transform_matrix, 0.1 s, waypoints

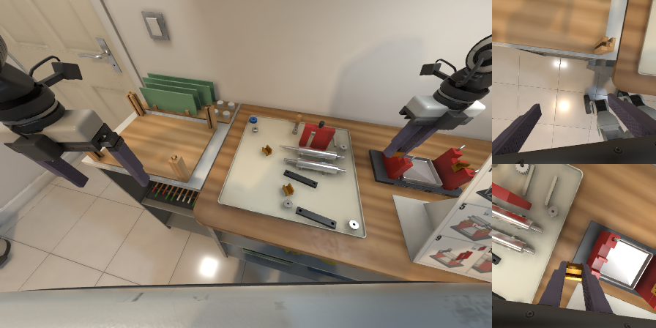R 468 -442 115, 0 1 -100, 0 -100 -1, 29. L 350 290 169, 0 0 -100, 0 -100 0, 128. Base. Camera 145 -1 490, 61 -1 -80, -2 -100 0
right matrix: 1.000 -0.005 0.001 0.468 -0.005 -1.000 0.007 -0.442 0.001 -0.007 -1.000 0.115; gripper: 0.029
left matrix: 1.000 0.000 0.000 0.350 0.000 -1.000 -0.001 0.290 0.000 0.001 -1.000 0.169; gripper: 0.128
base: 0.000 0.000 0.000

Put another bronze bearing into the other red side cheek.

right matrix: 0.970 -0.244 0.006 0.501 -0.244 -0.970 -0.005 -0.495 0.007 0.003 -1.000 0.121; gripper: 0.000
left matrix: 1.000 0.000 0.000 0.349 0.000 -1.000 -0.001 0.291 0.000 0.001 -1.000 0.169
base: 0.000 0.000 0.001
